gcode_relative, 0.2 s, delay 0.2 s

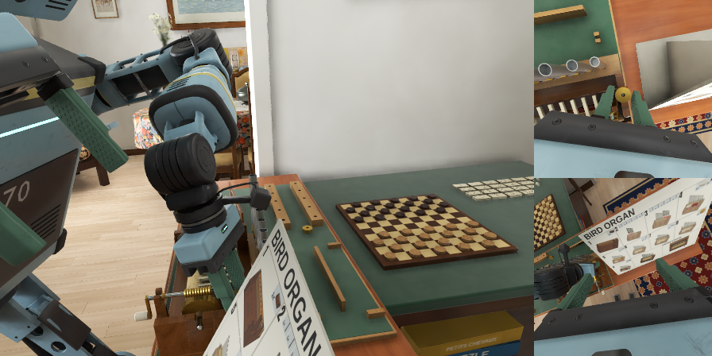R 402 -294 365, 49 11 -86, 3 -99 -11, 110. L 469 -104 116, 27 -6 -96, -20 -98 0, 31. Base. Camera 561 -511 453, -8 93 -36, 100 7 -5

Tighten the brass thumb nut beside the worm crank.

T2 G91 G1 X0.8 Y-0.8 Z0.0 A-0.1 B0.1 C0.8 S20.8
